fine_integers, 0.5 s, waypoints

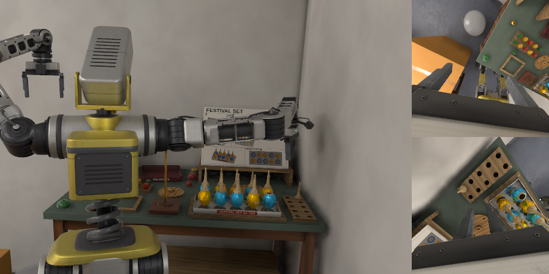R 201 -711 209, -6 -7 -100, -71 71 -1, 26. L 430 223 423, 0 0 -100, -2 -100 0, 110. Base. Camera -972 -19 547, 94 -27 -20, -27 -96 4
20081,-71098,20943,11672,-28297,597,2594,43005,22268,42303,31395,-247,25,11000,0,0,0

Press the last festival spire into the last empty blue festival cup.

22573,-78642,17036,13493,-26893,1132,2594,42991,22273,42317,31398,-247,16,11000,0,3,-3
